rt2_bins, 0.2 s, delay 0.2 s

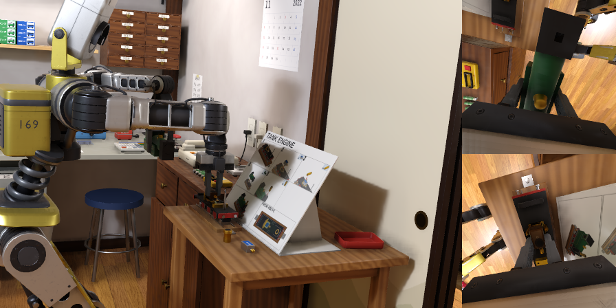R 497 8 82, 0 0 -100, 100 -10 0, 23. L 391 202 182, 0 0 -100, -100 10 0, 56. Base. Camera -321 -1549 537, 48 86 -19, 88 -48 7

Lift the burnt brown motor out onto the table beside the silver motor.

0 120 104 148 128 128 128 254 128 128 128 128 128 128 150 128 128 128
